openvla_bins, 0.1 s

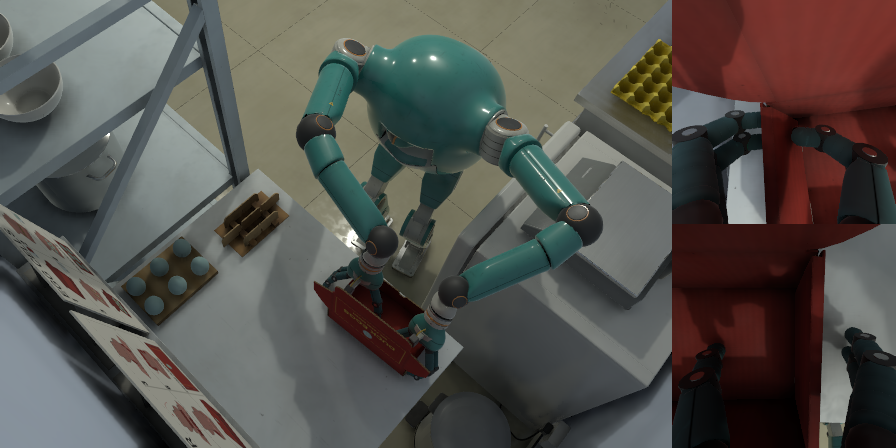R 43 184 1428, -24 62 75, -80 -57 21, 126, tips 0 -76 145, 12 74 146, -12 74 147. L 160 332 1348, -41 79 45, -67 -60 44, 19, tips 0 16 123, 12 -22 131, -12 -18 129. Base. Camera 1376, 4 -45 -89

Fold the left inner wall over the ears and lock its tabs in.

128 128 128 128 128 128 239 128 128 128 128 128 128 128 128 128 128 128 128 128 128 128 37 128 131 128 128 123 130 128 125 129 128 128 128
